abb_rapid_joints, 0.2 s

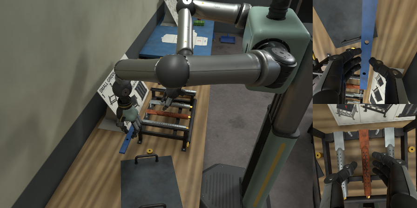R joints 99 3 -121 111 -65 -22 -74, 471 2 143, 36 -1 -93, 1 -100 2, 37, tips 0 -28 145, 23 26 146, 0 26 147, -23 26 147. L joints 103 34 -123 84 -68 16 -42, 578 272 179, -7 0 -100, 100 -1 -7, 17, tips 0 19 143, 23 -16 146, 0 -16 146, -23 -15 146. Torso joints 813. Base. Camera 286 985 933, 18 -76 -62, -97 -23 -1
T_ROB_R: MoveAbsJ [99.2,2.8,-121.0,110.8,-64.8,-22.3,-74.3], vmax, fine, tool0;
T_ROB_R: g_MoveTo 36.7;
T_ROB_R: Set_thumb [0.0,-28.1,144.7];
T_ROB_R: Set_index [23.0,25.8,146.2];
T_ROB_R: Set_middle [0.0,26.4,146.9];
T_ROB_R: Set_ring [-23.0,25.9,146.7];
T_ROB_L: MoveAbsJ [102.6,34.5,-123.0,83.6,-68.2,15.8,-42.1], vmax, fine, tool0;
T_ROB_L: g_MoveTo 17.3;
T_ROB_L: Set_thumb [0.0,18.9,143.3];
T_ROB_L: Set_index [23.0,-16.1,146.5];
T_ROB_L: Set_middle [0.0,-16.1,145.7];
T_ROB_L: Set_ring [-23.0,-15.4,146.4];
Set_torso [812.7];
Set_base [0.0,0.0,0.0];

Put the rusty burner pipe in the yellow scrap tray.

T_ROB_R: MoveAbsJ [99.1,2.9,-121.1,110.8,-64.7,-22.4,-74.3], vmax, fine, tool0;
T_ROB_R: g_MoveTo 36.6;
T_ROB_R: Set_thumb [0.0,-28.2,144.6];
T_ROB_R: Set_index [23.0,25.3,146.1];
T_ROB_R: Set_middle [0.0,26.5,147.0];
T_ROB_R: Set_ring [-23.0,25.5,146.8];
T_ROB_L: MoveAbsJ [102.7,34.5,-122.9,83.7,-68.3,15.8,-42.1], vmax, fine, tool0;
T_ROB_L: g_MoveTo 2.9;
T_ROB_L: Set_thumb [0.0,-17.1,122.3];
T_ROB_L: Set_index [23.0,10.9,133.5];
T_ROB_L: Set_middle [0.0,2.9,138.7];
T_ROB_L: Set_ring [-23.0,12.6,131.4];
Set_base [0.1,0.0,0.0];
